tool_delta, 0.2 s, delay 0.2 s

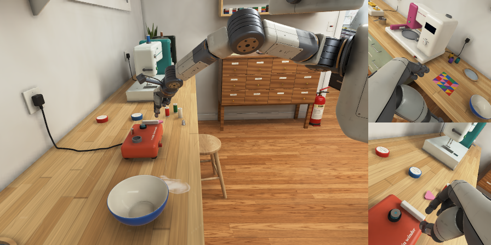R -127 319 811, -26 96 12, -21 -18 96, 6, tips 15 32 125, 15 62 125, 6 44 75, -10 40 66, -21 40 59. L 294 69 188, -69 57 44, 53 -1 85, 96, tips 15 12 123, 21 -106 124, 4 -106 125, -13 -107 122, -28 -104 102. Camera 445, -2 42 91, 100 4 0

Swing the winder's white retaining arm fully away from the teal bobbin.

R498487529499500502500t500500500i500501500m500500500r500500500l500500500 L500500500
